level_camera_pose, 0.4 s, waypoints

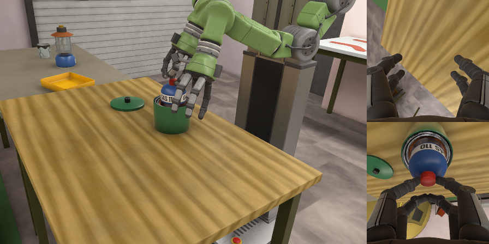R -30 310 962, -42 89 -18, 39 0 -92, 24, tips 19 -19 146, 18 21 146, -18 5 141, -18 -6 142. L 29 322 722, -26 90 -36, 33 43 84, 99, tips 19 58 146, 18 -57 147, -18 -57 147, -18 58 147. Camera 490, 2 44 90, 100 -4 0
R493577490458589482539500408024t500500500i500500500m500500500r500500500 L507580431474590464533543584099t500500500i500500500m500500500r500500500

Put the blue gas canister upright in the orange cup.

R493584490458589483538500407009t500519492i500473489m500489493r500511494 L507580431475590465533542585099
